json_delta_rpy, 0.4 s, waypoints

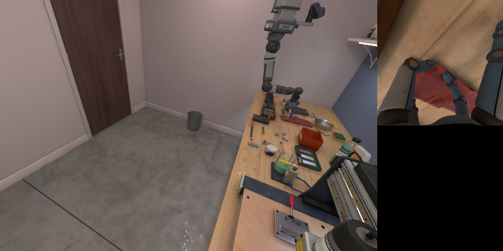R 326 -95 817, 0 -1 -100, 90 -43 1, 25, tips 0 -22 147, 114 0 129, -1 20 146, -111 0 132. Base. Camera -706 -1451 1503, 5 83 -56, 100 1 10

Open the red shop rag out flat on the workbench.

{"arm": {"position": {"x": -1.3, "y": 0.5, "z": -2.6}, "rotation": {"roll": 0.1, "pitch": 0.2, "yaw": 0.0}, "grip": 0.10, "thumb": {"thumb_x": 0.0, "thumb_y": 7.1, "thumb_z": 0.0}, "index": {"index_x": 0.4, "index_y": 0.0, "index_z": -0.5}, "middle": {"middle_x": 1.0, "middle_y": -4.8, "middle_z": 1.3}, "ring": {"ring_x": -4.0, "ring_y": 0.0, "ring_z": -3.0}}, "base": {"forward": 0.1, "left": 0.5, "turn_left": 0.0}}
